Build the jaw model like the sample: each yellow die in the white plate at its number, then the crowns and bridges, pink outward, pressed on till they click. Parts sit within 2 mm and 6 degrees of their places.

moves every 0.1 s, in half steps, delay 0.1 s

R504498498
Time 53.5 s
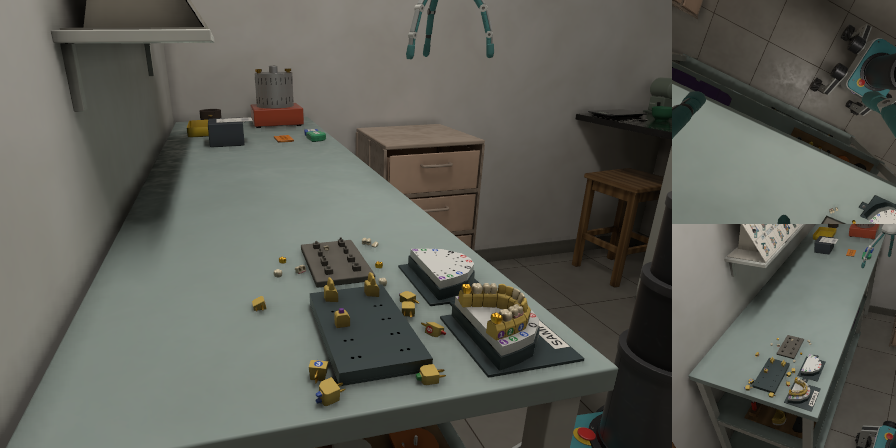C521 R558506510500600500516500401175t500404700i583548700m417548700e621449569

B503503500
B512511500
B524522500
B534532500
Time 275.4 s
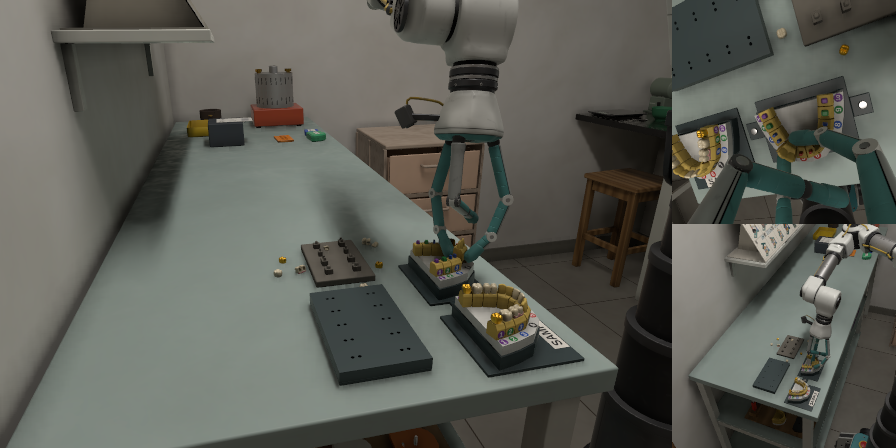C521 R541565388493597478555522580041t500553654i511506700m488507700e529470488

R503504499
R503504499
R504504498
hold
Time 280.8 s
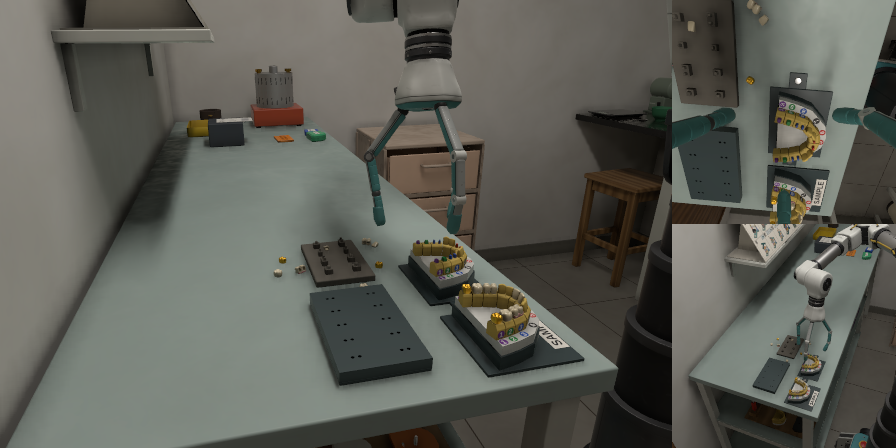C521 R532556397502598478597494479119t500434700i557533700m443533700e536469499

R491490508501540489500t500486500i515509500m485509500
R485492514503560483500t500485500i513508500m485508500
R479498520504582477500t500487500i511507500m489506500
R474504525504600472500i507504500m493504500e517506523
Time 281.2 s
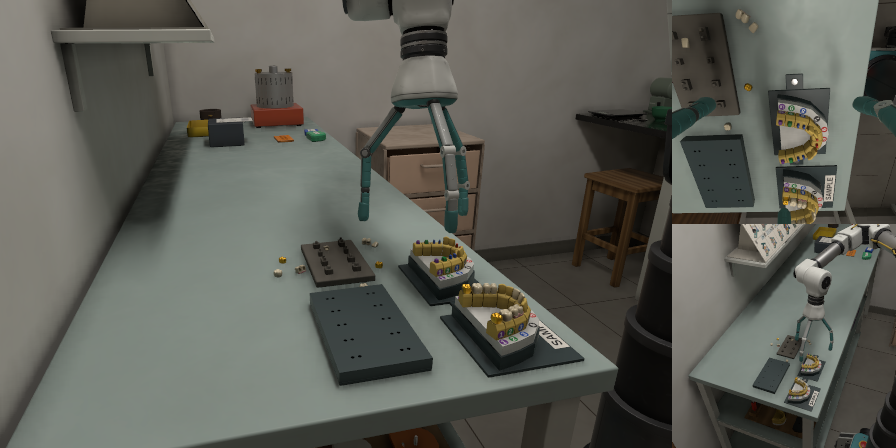C521 R531556398502598479592490463164t500413699i577544700m423545699e536469500

R473514526505604471500e517508523
R474522525505598471500e514510520
R480530519506580478500
R486538513504558484500
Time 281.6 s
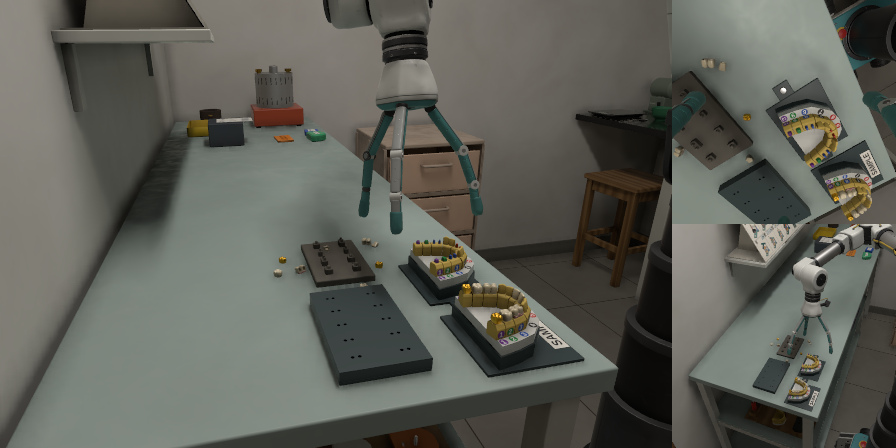C521 R527557402506598479559479422175t500404700i584548700m416549699e538470503

R493534508503536490500
hold
hold
hold
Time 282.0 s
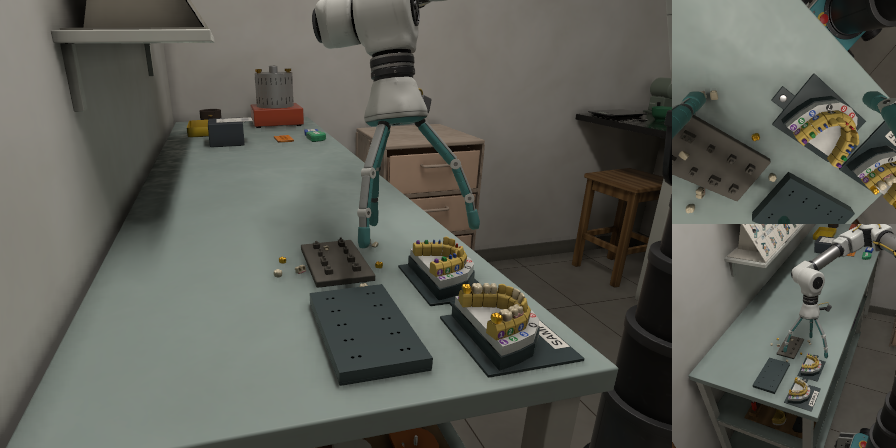C521 R525563404508597479536478409175t500404700i584548700m416549699e539472503

hold
R504500498
R505508491
R509518484
R508524486
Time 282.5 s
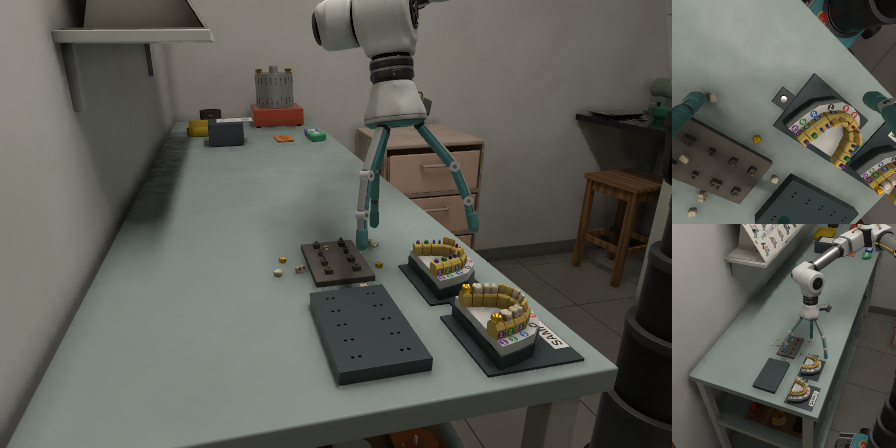C521 R525563404508597479535477409175t500404700i584548700m416549699e539473503

R506524490
R505520496
R504514498500502500500
R502510497
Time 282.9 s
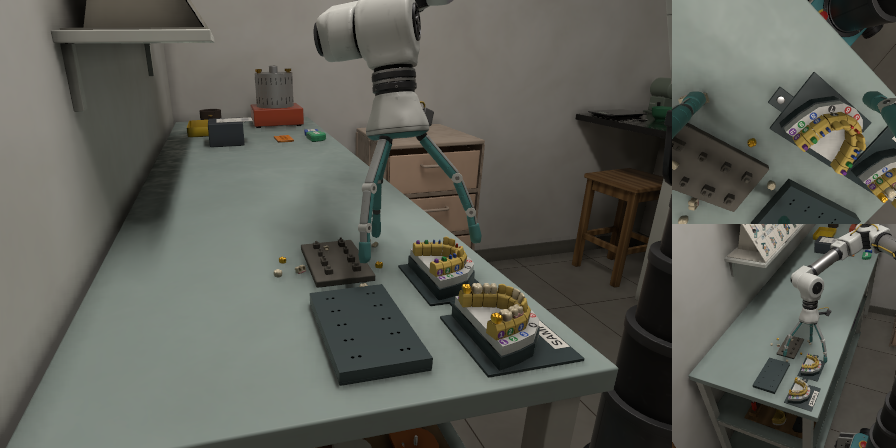C521 R526567402508597479535478409175t500404700i584548700m416549699e538474502

R502508497
R504506500
R507504504
R508502507
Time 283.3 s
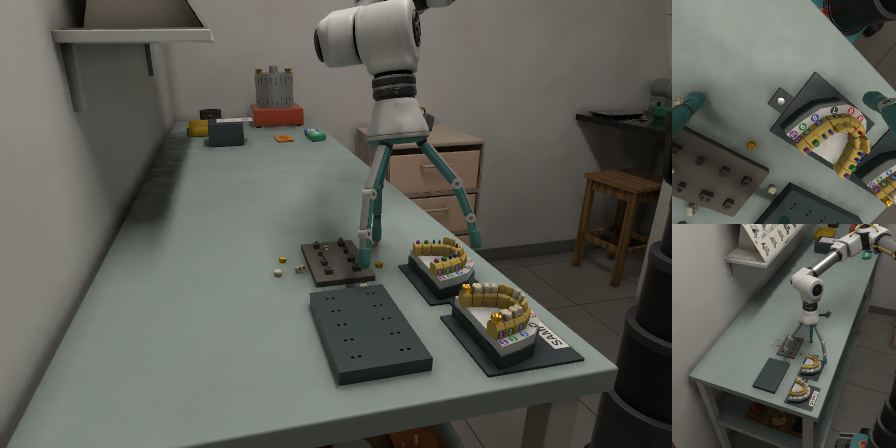C521 R526569402508597479534478409175t500404700i584548700m416549699e538475501

R509502508
R508502507
R510502506
R510500506
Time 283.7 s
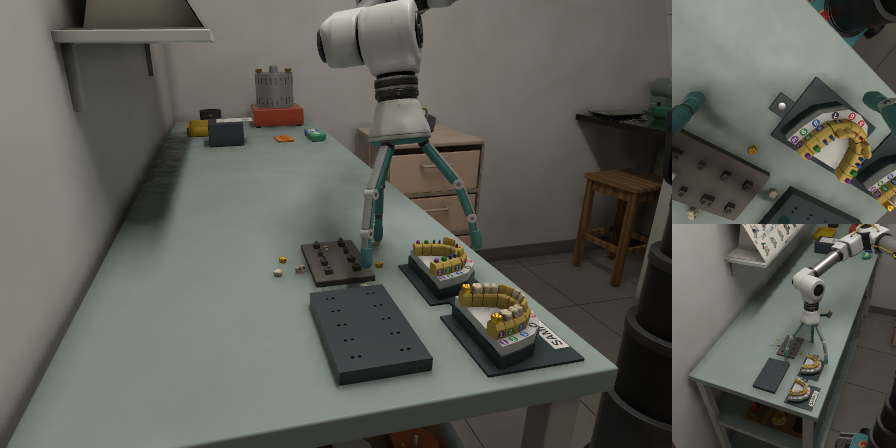C521 R527569403507598479534478409175t500404700i584548700m416549699e538475502

R510500506
R509500508
R508502507t500499500
R508502507
